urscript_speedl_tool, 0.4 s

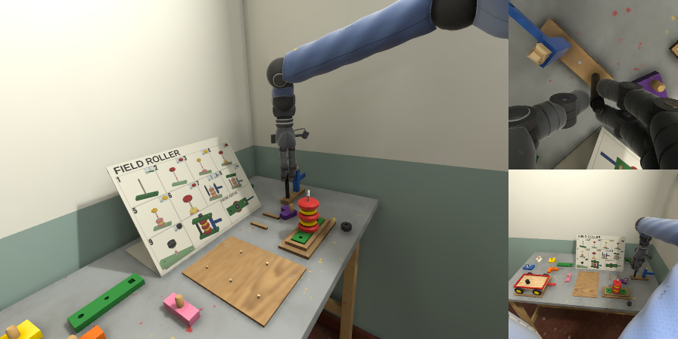R 96 310 826, 0 100 0, 5 0 -100, 5, tips 0 -15 176, 15 13 178, -15 13 178. Base. Camera 423, -2 32 95, 100 7 0

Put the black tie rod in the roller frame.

speedl(in_tool([0.000, 0.000, 0.000, 0.00, 0.00, 0.00]), a=5)
rq_move(255)
set_thumb([0.000, 0.007, -0.004])
set_index([0.000, -0.006, -0.003])
set_middle([0.000, -0.006, -0.003])
set_base([0.000, 0.000, 0.000])
